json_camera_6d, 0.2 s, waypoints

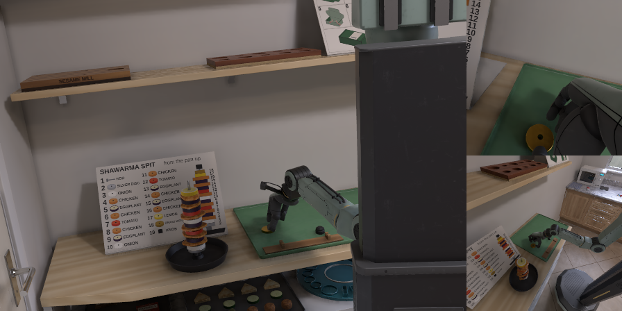R 124 244 1709, -27 92 27, 2 -28 96, 29, tips 22 23 129, 22 90 131, 8 52 90, -14 49 80. Base. Camera 1617, -9 -96 -28
{"arm": {"position": [0.124, 0.244, 1.709], "rotation": [-0.962, -0.268, -0.053, 0.024, -0.278, 0.960], "gripper": 0.029, "thumb": [0.022, 0.023, 0.129], "index": [0.022, 0.090, 0.131], "middle": [0.008, 0.052, 0.090], "ring": [-0.014, 0.049, 0.080]}, "base": [0.000, 0.000, 0.000]}

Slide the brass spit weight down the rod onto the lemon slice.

{"arm": {"position": [0.120, 0.258, 1.714], "rotation": [-0.962, -0.269, -0.054, 0.025, -0.281, 0.959], "gripper": 0.029, "thumb": [0.022, 0.022, 0.129], "index": [0.022, 0.090, 0.131], "middle": [0.008, 0.052, 0.089], "ring": [-0.013, 0.049, 0.079]}, "base": [0.000, 0.000, 0.000]}
